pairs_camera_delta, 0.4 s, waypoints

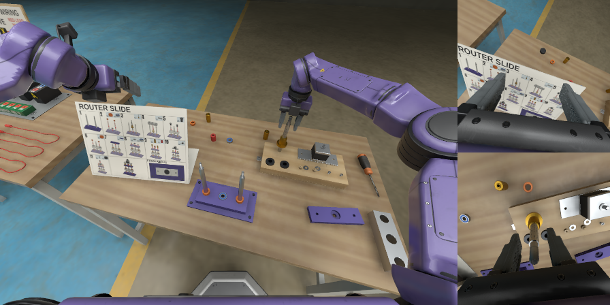R 228 -105 670, 0 64 77, 95 23 -20, 45. L -311 -171 489, -5 -9 99, 100 -5 4, 94. Base. Head 0 50. Camera 636, 0 -64 -77

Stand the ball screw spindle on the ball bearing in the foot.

R: position x=+0 y=+10 z=+11 rotation rx=+0.1 ry=+0.0 rz=+0.0 | L: position x=+0 y=+0 z=+0 | base forward=+0 left=+0 turn_left=+0.0
